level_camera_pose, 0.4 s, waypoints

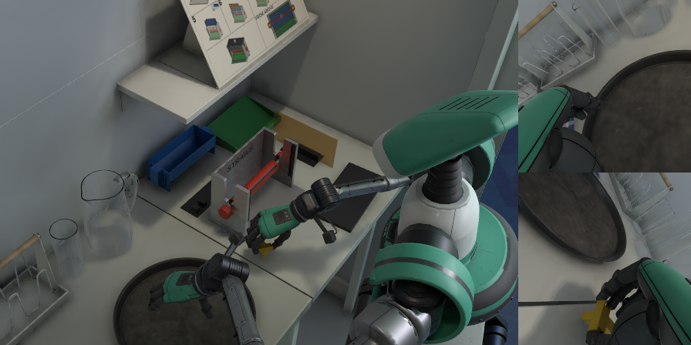R 91 1314 1100, -22 97 14, -93 -16 -34, 32, tips 15 22 124, 21 69 126, 4 69 125, -12 63 122, -27 65 110. L -90 1240 864, 0 100 0, 94 0 -33, 96, tips 15 12 123, 21 -106 124, 4 -106 125, -13 -107 122, -28 -104 102. Base. Camera 1360, 4 69 72, 100 -6 0
R523829525478597514407484466032t500500500i500500500m500500500r500500500l500500500 L477810466500600500594500467096t500500500i500500500m500500500r500500500l500500500 B500500500

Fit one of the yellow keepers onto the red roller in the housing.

R526829531490593536401487506018t500504499i500498499m500499500l500501500
